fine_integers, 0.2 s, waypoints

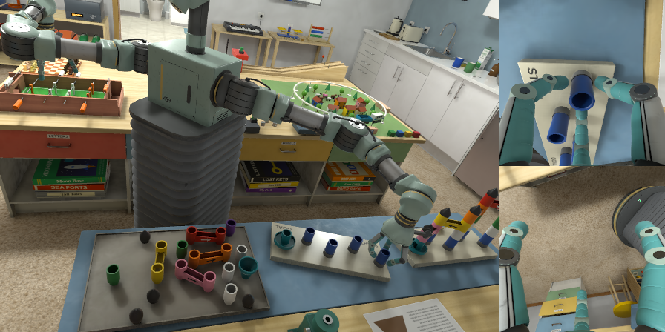R 164 -587 249, 0 0 -100, 0 100 0, 142, tips 0 -82 147, 71 41 147, -71 41 147. L 36 808 61, 0 0 -100, 54 84 0, 41, tips 0 28 146, 25 -15 146, -25 -15 146. Base. Camera 906 669 777, -76 -33 -55, -50 85 17
16392,-58689,24863,-9,-31390,14,14210,0,-8182,14668,7069,4080,14675,-7070,4080,14674,3600,80794,6105,8740,30139,54,4101,0,2828,14580,2480,-1457,14621,-2450,-1452,14562,0,0,0

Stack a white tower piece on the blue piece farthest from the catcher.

16414,-58677,24883,-4,-31394,15,14210,0,-8180,14669,7068,4079,14675,-7068,4079,14675,3707,80690,9528,8751,30147,33,4335,0,2994,14631,2579,-1532,14655,-2575,-1498,14595,-11,11,3
